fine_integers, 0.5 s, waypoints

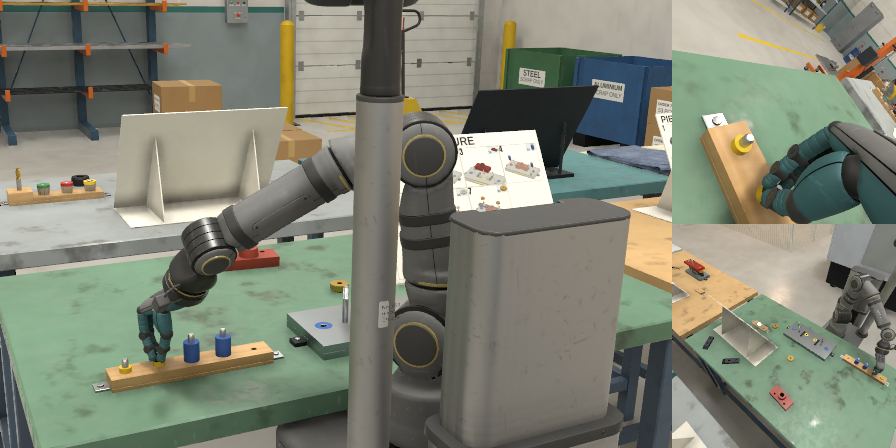R 277 332 40, 0 0 -100, 92 38 0, 1, tips 13 32 104, 20 43 105, 5 48 106. Base. Camera -873 612 578, 86 -43 -28, -44 -90 2
27692,33214,4032,17448,26124,49,84,1332,3199,10431,2004,4272,10497,499,4814,10562,0,0,0

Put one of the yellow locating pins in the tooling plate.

27709,33216,6132,17465,26125,56,0,1398,3898,10233,1924,4021,10410,499,4267,10312,4,5,-1
